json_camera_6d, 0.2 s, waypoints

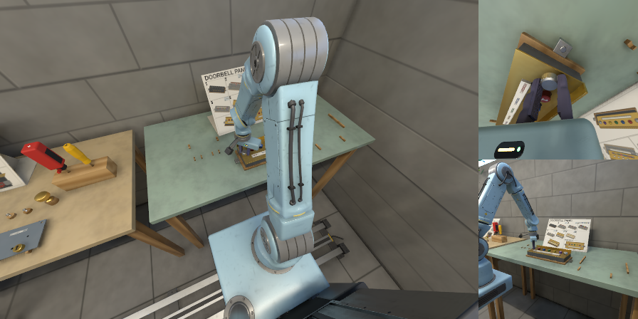R 13 -41 731, 0 60 80, -92 -32 24, 25. Base. Camera 615, 0 -61 -79
{"arm": {"position": [0.013, -0.041, 0.731], "rotation": [-0.395, 0.733, -0.554, -0.919, -0.316, 0.237], "gripper": 0.025}, "base": [0.000, 0.000, 0.000]}

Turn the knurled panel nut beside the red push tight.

{"arm": {"position": [0.023, -0.046, 0.735], "rotation": [-0.996, 0.074, -0.059, -0.095, -0.794, 0.601], "gripper": 0.000}, "base": [0.000, 0.000, 0.000]}
